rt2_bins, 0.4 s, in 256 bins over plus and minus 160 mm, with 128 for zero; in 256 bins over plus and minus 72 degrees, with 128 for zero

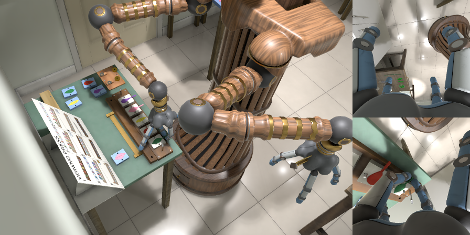R 427 112 41, -4 24 -97, -12 96 24, 8, tips 0 -14 179, 142 0 161, 0 14 179, -139 0 163. L 148 627 345, 0 0 -100, 68 -74 0, 195, tips 0 110 179, 110 0 179, 0 -110 179, -110 0 179. Camera 831 803 1383, -31 -47 -83, -88 48 6

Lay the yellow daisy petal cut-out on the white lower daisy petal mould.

0 128 128 128 128 128 128 237 128 127 128 130 128 126 128 129 128 123 128 124 128 128 128 128 128 128 0 128 128 128 128 128 128 128 128 128 128 128 128
